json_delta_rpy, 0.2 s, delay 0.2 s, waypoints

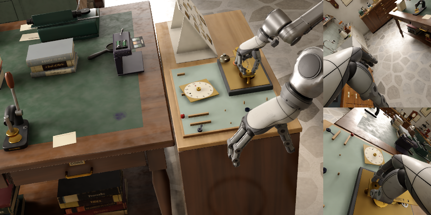R 478 -576 99, 0 1 -100, 95 -30 -1, 17, tips 16 33 134, 26 66 136, 6 66 135, -11 47 60. L 633 236 435, 0 0 -100, -100 0 0, 104, tips 9 10 133, 25 -112 135, 6 -113 135, -11 -113 131. Base. Camera 830 1004 1172, 1 -80 -60, -99 9 -13

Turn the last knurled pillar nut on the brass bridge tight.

{"right": {"position": {"x": 0.6, "y": 1.0, "z": -0.6}, "rotation": {"roll": -0.7, "pitch": -0.5, "yaw": -42.3}, "grip": 0.03, "thumb": {"thumb_x": -0.1, "thumb_y": 10.6, "thumb_z": -2.8}, "index": {"index_x": -1.4, "index_y": -6.8, "index_z": -2.1}, "middle": {"middle_x": 0.3, "middle_y": -4.4, "middle_z": -1.9}, "ring": {"ring_x": 0.0, "ring_y": 0.1, "ring_z": 0.0}}, "left": {"position": {"x": 0.6, "y": 0.5, "z": -0.6}, "rotation": {"roll": -0.1, "pitch": 0.0, "yaw": 0.0}}, "base": {"forward": 0.0, "left": 0.6, "turn_left": 0.0}}
